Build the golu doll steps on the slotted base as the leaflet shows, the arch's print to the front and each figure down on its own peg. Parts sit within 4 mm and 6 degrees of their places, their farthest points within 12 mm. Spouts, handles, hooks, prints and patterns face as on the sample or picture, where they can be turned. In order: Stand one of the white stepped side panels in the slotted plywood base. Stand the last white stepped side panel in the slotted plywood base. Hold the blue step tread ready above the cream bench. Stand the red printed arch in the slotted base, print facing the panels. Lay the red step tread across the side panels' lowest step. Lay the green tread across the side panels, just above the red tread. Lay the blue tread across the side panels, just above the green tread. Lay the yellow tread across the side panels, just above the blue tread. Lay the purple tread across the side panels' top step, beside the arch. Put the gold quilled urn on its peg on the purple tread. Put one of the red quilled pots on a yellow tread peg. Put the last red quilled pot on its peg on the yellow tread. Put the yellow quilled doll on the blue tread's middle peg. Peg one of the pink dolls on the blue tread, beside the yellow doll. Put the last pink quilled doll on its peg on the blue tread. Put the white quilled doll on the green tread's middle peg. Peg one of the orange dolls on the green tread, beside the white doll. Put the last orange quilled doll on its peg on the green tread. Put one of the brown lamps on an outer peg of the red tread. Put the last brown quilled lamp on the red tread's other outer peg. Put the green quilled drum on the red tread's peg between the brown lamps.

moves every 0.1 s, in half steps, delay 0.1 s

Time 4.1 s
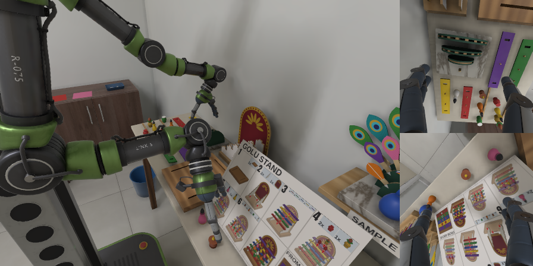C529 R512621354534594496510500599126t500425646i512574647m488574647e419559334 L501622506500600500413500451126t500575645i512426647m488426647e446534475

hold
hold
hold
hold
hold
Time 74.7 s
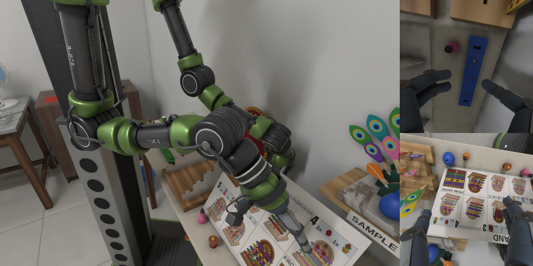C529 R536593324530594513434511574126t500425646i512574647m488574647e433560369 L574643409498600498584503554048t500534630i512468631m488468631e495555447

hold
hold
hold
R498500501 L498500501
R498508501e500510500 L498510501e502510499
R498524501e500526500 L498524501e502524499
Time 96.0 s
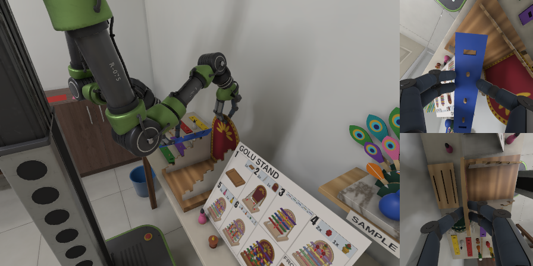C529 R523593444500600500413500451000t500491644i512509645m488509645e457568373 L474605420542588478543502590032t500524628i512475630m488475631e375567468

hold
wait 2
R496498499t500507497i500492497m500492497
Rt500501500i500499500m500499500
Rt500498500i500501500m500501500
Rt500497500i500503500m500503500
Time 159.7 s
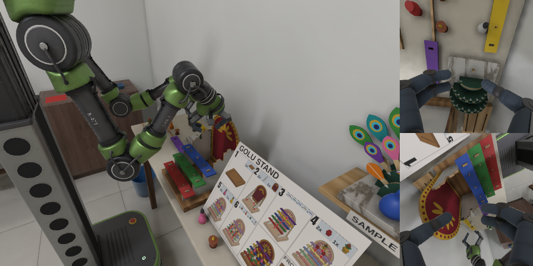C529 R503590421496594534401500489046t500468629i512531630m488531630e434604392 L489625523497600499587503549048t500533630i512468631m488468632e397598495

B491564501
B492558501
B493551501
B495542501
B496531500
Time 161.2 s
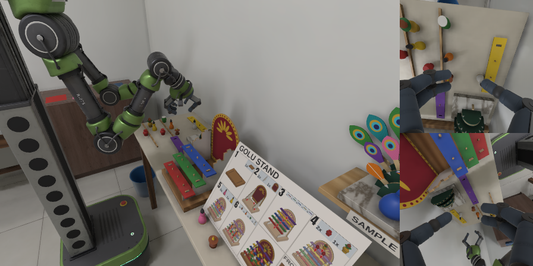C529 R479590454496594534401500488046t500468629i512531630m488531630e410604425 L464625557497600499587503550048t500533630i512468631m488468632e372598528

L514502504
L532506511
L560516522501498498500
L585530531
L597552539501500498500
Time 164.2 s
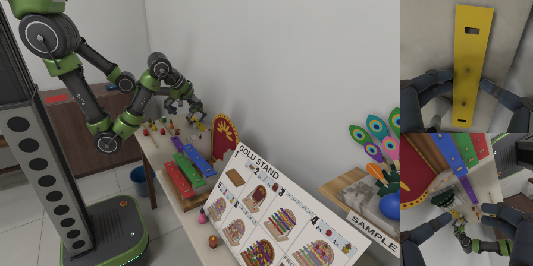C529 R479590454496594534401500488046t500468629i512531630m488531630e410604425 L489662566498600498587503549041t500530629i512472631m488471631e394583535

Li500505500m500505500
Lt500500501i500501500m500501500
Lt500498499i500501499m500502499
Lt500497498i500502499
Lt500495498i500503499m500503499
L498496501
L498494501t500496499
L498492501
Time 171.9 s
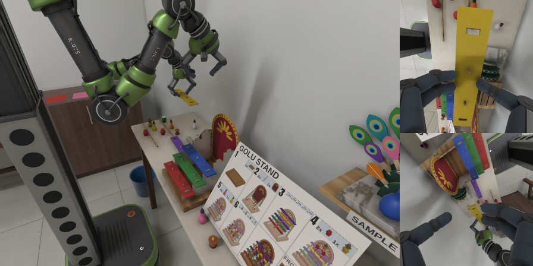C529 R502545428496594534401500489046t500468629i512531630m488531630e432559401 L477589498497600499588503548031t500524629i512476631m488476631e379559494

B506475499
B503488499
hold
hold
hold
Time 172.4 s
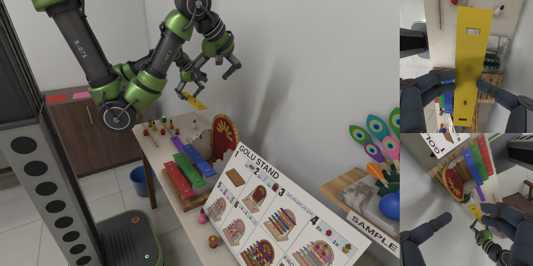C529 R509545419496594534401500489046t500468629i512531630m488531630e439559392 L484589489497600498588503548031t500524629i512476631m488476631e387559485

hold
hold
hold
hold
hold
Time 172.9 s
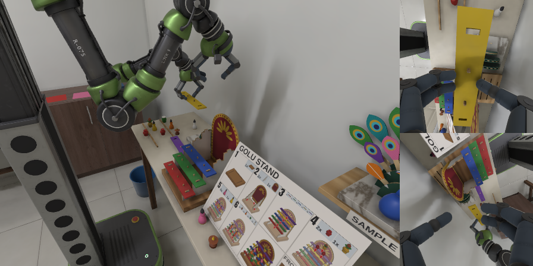C529 R509545420496594534401500489046t500468629i512531630m488531630e439559392 L484589490497600498588503548031t500524629i512476631m488476631e387559485

hold
R499498496500504500500 L499500487
R504498485500510500500 L504504468
R515498469500522500500 L511510437
R520498458500530500500 L516514411501500498500
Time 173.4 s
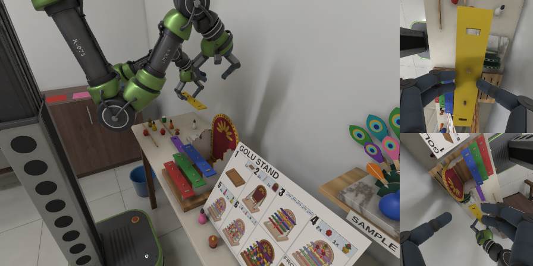C529 R509545419497594534400500491046t500468629i512531630m488531630e439559392 L484589488497600498588503548031t500524629i512476631m488476631e388559484

R527498447500538500500 L522518388
R528498441500542500500 L523522376501498498500
R528498441501542498500 L526526370501498498500
R527498445499540498500 L526532370501498498500
R520498456498532499500 L528538373
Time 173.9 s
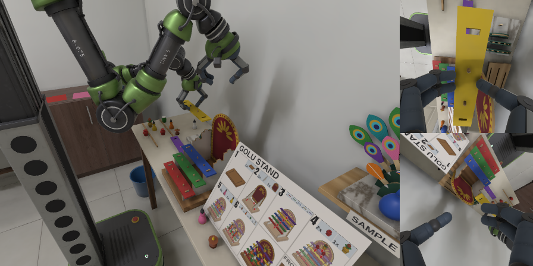C529 R515545409505594534401499516046t500468629i512531630m488531630e440559390 L489593467498600499588502548031t500524629i512476631m488476631e393557478

R515498469498524499500 L529546375
R507498483500514500500 L532560387499498498500
L535574400
L534584426
L531586454501500498500
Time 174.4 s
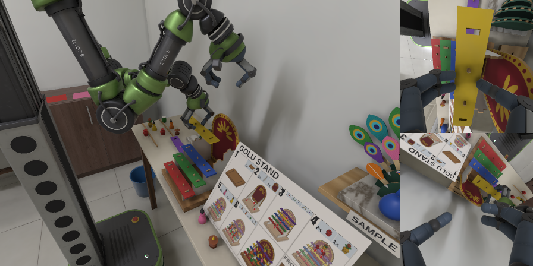C529 R519545402511594533405500532046t500468629i512531630m488531630e441559389 L496604442499600499587501549031t500524629i512476631m488476631e402552469

L524574480
L516556496
L508532500499500498500
R496498501 L501516502
Lt500492496m500505499
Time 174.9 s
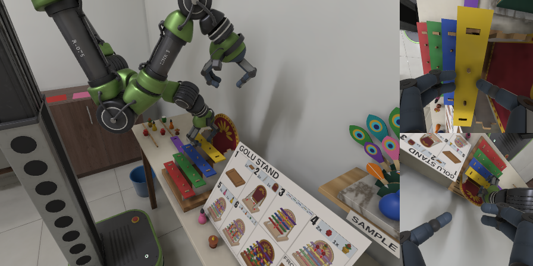C529 R519545402511594533405500532046t500468629i512531630m488531630e441559389 L501618436499600500587501549031t500524629i512476631m488476631e409548464

hold
L498498501
hold
L501500502
L505504503
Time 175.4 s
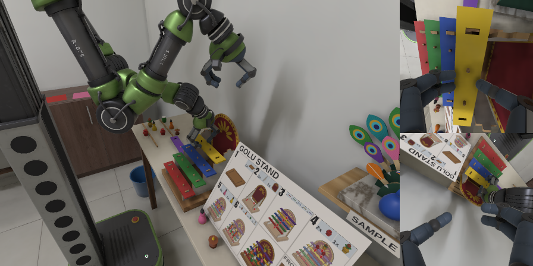C529 R519545402511594533405500532046t500468629i512531630m488531630e441559389 L501619436500600499587500550031t500524628i512475631m488475632e409548464

L507508504500502500500
L507510504
L503514503
L499514502
L498512499
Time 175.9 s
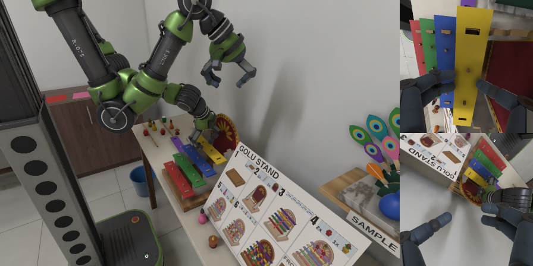C529 R519545402511594533405500532046t500468629i512531630m488531630e441559389 L503621437500600499587501549031t500524628i512475631m488475632e411547464

hold
hold
L498500501
hold
Lt500494497i500507497m500507497
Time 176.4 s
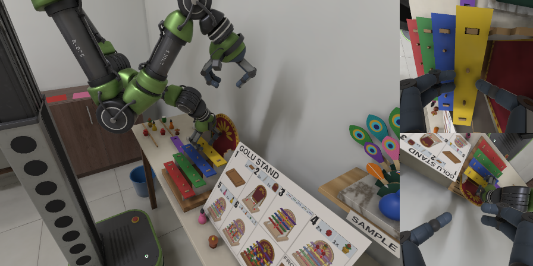C529 R519545402511594533405500532046t500468629i512531630m488531630e441559389 L503623437500600499587501549031t500523628i512475631m488475632e411546464

hold
L498504501
L498508501
L498514501
L498516501
hold
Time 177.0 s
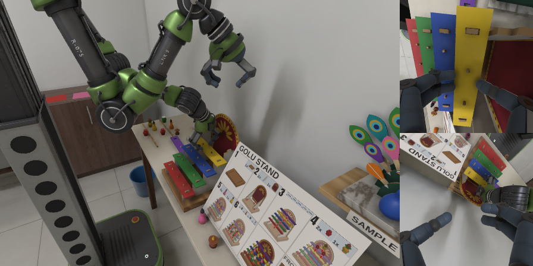C529 R518545402511594533405500532046t500468629i512531630m488531630e441559389 L503623437500600499587500549031t500524627i512475631m488475631e411546463

L498512501
L497504503
L497498503
hold
hold
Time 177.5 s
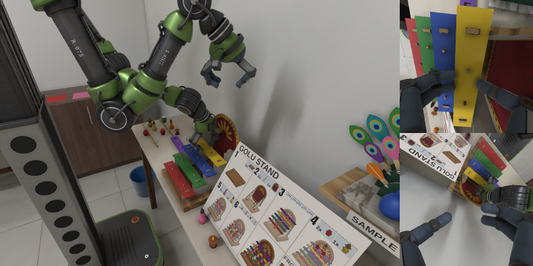C529 R519545402511594533405500532046t500468629i512531630m488531630e441559389 L503624437500600499587501549031t500524628i512475630m488475630e412546463

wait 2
L498498501t500497499i500503499m500503499
Lt500499500i500499500m500501500
Lt500501500i500498500m500498500
Lt500503500i500497500m500497500
Lt500505500i500496500m500495500
Lt500506500i500495500m500495500
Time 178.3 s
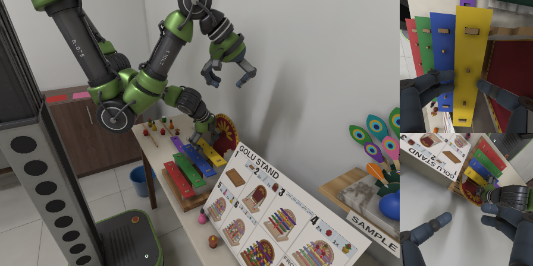C529 R519545402511594533405500532046t500468629i512531630m488531630e441559389 L503624437500600499587501549035t500526628i512473630m488473631e411546463

Lt500505501
hold
L498490501t500502501m500499500
L498474501t500501501
L498452501
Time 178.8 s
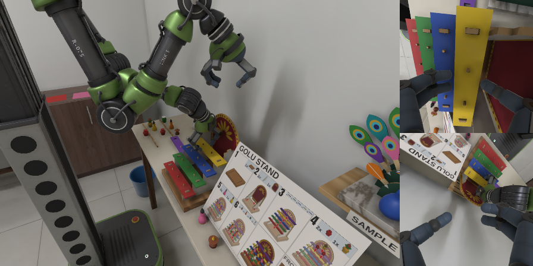C529 R519545402511594533405500532046t500468629i512531630m488531630e441559389 L503623437500600499587500549045t500532629i512469630m488469631e411546463

L495432503
L487422511t500501501i500499501m500499501
L470422527501500498500
L451436551502500499500
L431460579502502499500
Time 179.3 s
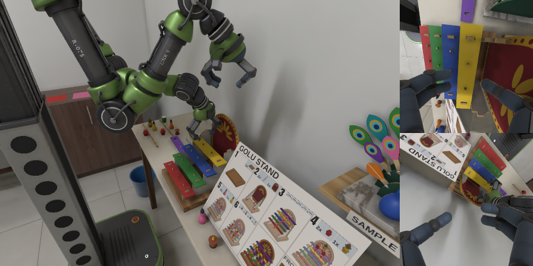C529 R519545402511594533405500532046t500468629i512531630m488531630e441559389 L501610439501600499587500549048t500533630i512468631m488468631e407549466

L419484602504502499500
L415506616
L418522621504502501500
L423534624
L428542623
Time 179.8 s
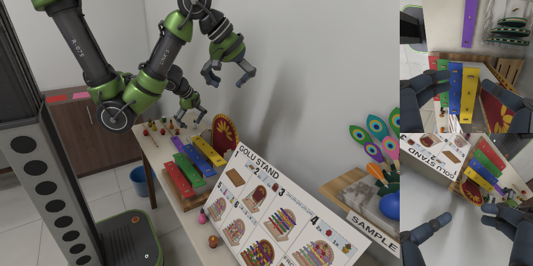C529 R519545403511594533405500532046t500468629i512531630m488531630e441559389 L486608460501600501588498548048t500533630i512468631m488468632e389558476

L432548623502502501500
L434554623502502501500
L434558621504502501500
L437564620
L437568618503502503500
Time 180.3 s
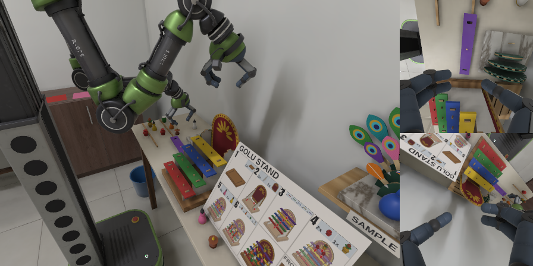C529 R519545402511594533405500532046t500468629i512531630m488531630e441559389 L473619485500600503589499546048t500533630i512468631m488468632e372562484

L440576614
L444582609
L451590599502502501500
L457600584
L469596562
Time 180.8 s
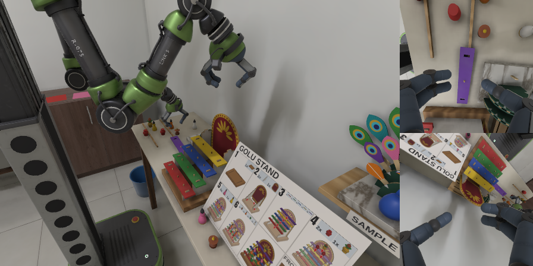C529 R519545403511594533405500532046t500468629i512531630m488531630e441559389 L462635507499600503589500545048t500533630i512468631m488468632e363562485

L479580538
L489554520
L494530509
hold
hold
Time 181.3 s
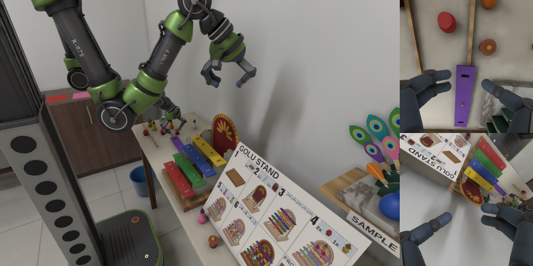C529 R519545403511594533405500532046t500468629i512531630m488531630e441559389 L459649514499600504589499545048t500533630i512468631m488468632e365562486

hold
hold
L496508501501500504500
L495518503500500508500
L495536503
L498548501
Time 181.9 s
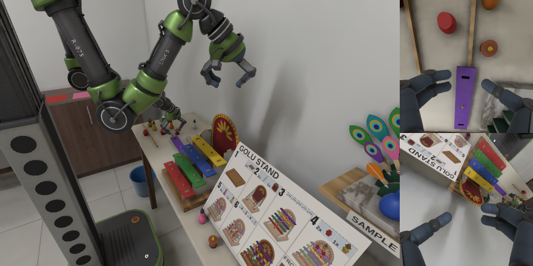C529 R519545403511594533405500532046t500468629i512531630m488531630e441559389 L458650514497600504589501545048t500533630i512468631m488468632e366562486

L498550499
L498540499
L498524499
hold
hold
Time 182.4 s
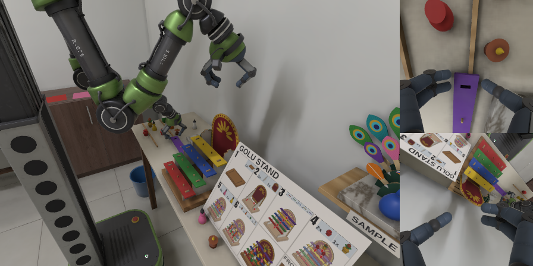C529 R519545403511594533405500532046t500468629i512531630m488531630e441559389 L458659514495600504589503545048t500533630i512468631m488468632e370562487

hold
hold
Lt500495499i500505499m500504499
hold
Lm500504499
Lt500495500i500505500m500505500
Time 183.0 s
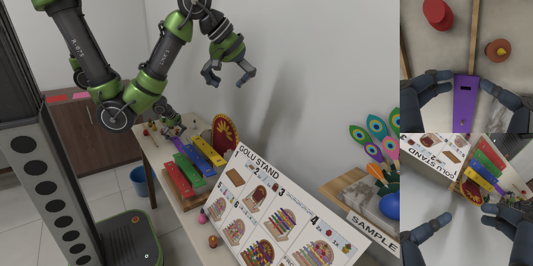C529 R519545403511594533405500532046t500468629i512531630m488531630e441559389 L458659514495600504589503545042t500530630i512471631m488470631e371562487

Lt500495500i500505500m500505500
Lt500495500i500505500m500505500
Lt500495500i500499500m500505500
Lt500499500i500501500m500501500
Lt500496498i500503499m500503499
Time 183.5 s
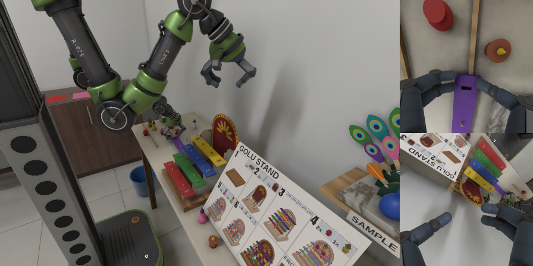C529 R519545402511594533405500532046t500468629i512531630m488531630e441559389 L458659514495600504589503545032t500525630i512475631m488475631e371562487

Lt500494496i500505498m500505497
Lt500493496i500505498m500506497
L498496499i500504499m500508497
L498494499t500494498m500509496
L498492499
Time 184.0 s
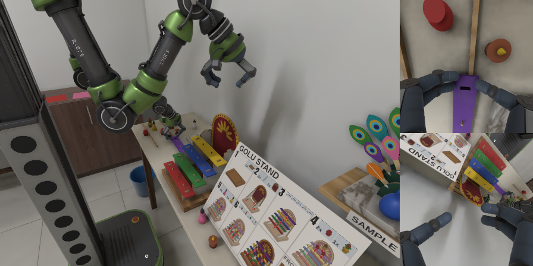C529 R519545403511594533405500532046t500468629i512531630m488531630e441559389 L458659514495600504589503545028t500523628i512480629m488474632e371562487

L498492499i500501500m500510496
L498492501
hold
hold
L498498499
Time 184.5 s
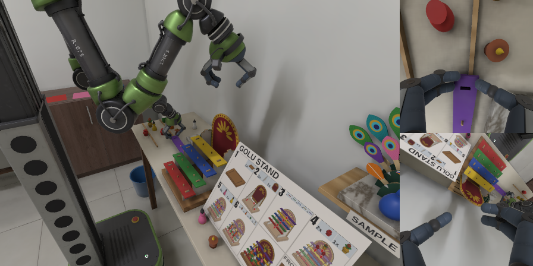C529 R519545403511594533405500532046t500468629i512531630m488531630e441559389 L458658514495600504589503545027t500523629i512482629m488474631e370562487

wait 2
L498498499
L498496499
L498482499
L498466499
L498440499
L500418500
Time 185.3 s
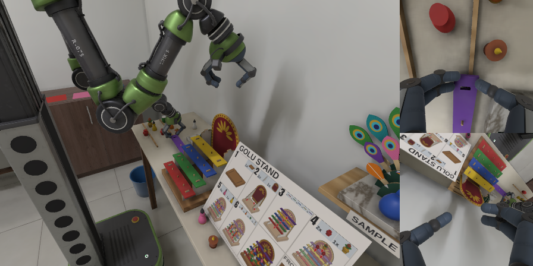C529 R519545403511594533405500532046t500468629i512531630m488531630e441559389 L458656514495600504589503545027t500523629i512482629m488474631e369562487

L504394499500498500500
L509376498498498501500
L516364496498498501500
L522360494
L531360494498498499500
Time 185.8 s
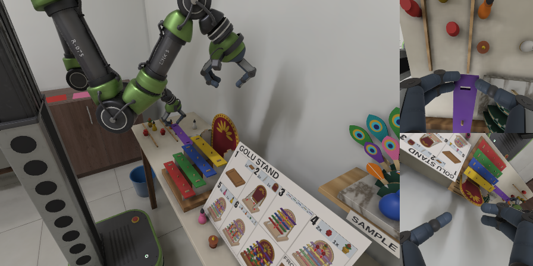C529 R519545402511594533405500532046t500468629i512531630m488531630e441559389 L459635514495600503589503546027t500523629i512482629m488474631e363562485

L537364493496496499500
L539370492
L538380491496496501500
L533402492
L524428494t500495498m500511495
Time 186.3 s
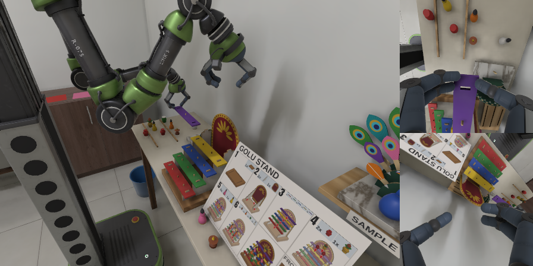C529 R519545403511594533405500532046t500468629i512531630m488531630e441559389 L467608512496600501588503547027t500523629i512482629m488474631e369562487

L513458497498500499500
L504478499498500499500
hold
hold
hold
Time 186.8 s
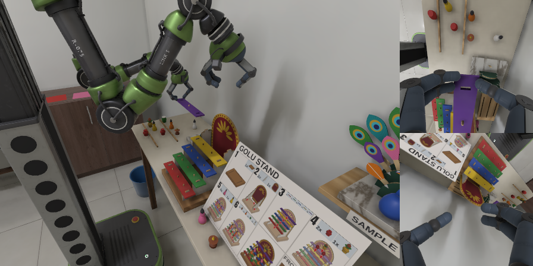C529 R519545402511594533405500532046t500468629i512531630m488531630e441559389 L470598512495600500588504548027t500523629i512482629m488474631e374562487

hold
B499497500
B498488500
B495475501
B492463501
B490453501
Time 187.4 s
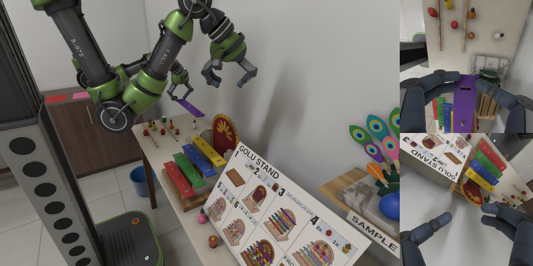C529 R519545400511594532405500532046t500468629i512531630m488531630e442559385 L471599509495600499588504548027t500523629i512482629m488474631e376561483

B489446501
B488442501
B488443502
B489446502
B491453501
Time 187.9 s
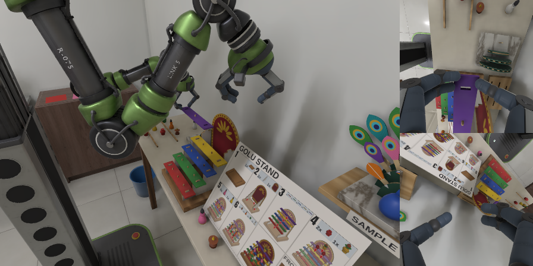C529 R529545371511594533405500532046t500468629i512531630m488531630e451559358 L479598480495600500587504548027t500523629i512482629m488474631e384562456

B492463500
B494474501
B497487501
hold
hold
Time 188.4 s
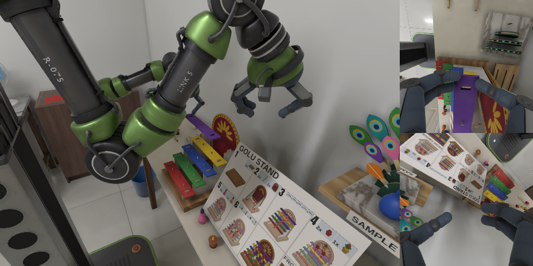C529 R534545355510594533405500531046t500468629i512531630m488531630e456559342 L485598464495600500587504549027t500523629i512482629m488474631e389562439

hold
hold
L500498492
hold
hold
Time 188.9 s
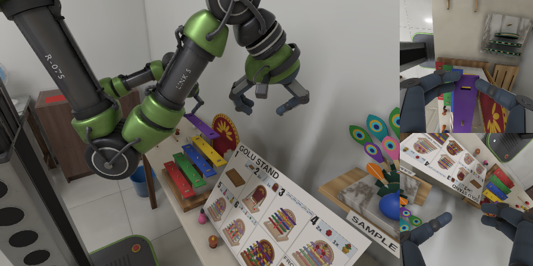C529 R534545357511594532405500531046t500468629i512531630m488531630e456559342 L484598465495600500587504549027t500523629i512482629m488474631e389561440

hold
hold
L507492498
L520484489
L539480479
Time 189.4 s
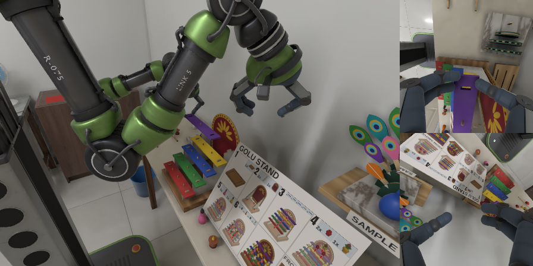C529 R534545356511594533405500531046t500468629i512531630m488531630e456559342 L485598464495600500587504549027t500523629i512482629m488474631e389561439

L552486477
L559512481
L558540491
L549564501499500498500
L538572506
